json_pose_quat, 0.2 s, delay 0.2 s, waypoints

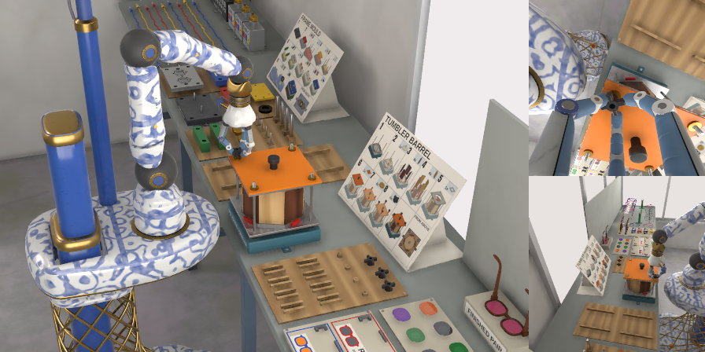R 322 117 225, -2 0 -100, 99 -15 -2, 24, tips 0 -21 146, 17 9 146, -17 10 146. Base. Camera -224 -1748 1349, 27 80 -53, 95 -32 0
{"arm": {"position": [0.322, 0.117, 0.225], "rotation": [0.008, -0.758, -0.652, 0.007], "gripper": 0.024, "thumb": [0.000, -0.021, 0.146], "index": [0.017, 0.009, 0.146], "middle": [-0.017, 0.010, 0.146]}, "base": [0.000, 0.000, 0.000]}

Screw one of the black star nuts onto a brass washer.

{"arm": {"position": [0.322, 0.114, 0.223], "rotation": [0.008, -0.859, -0.511, 0.006], "gripper": 0.009, "thumb": [0.000, 0.002, 0.134], "index": [-0.006, -0.008, 0.130], "middle": [0.006, -0.008, 0.130]}}
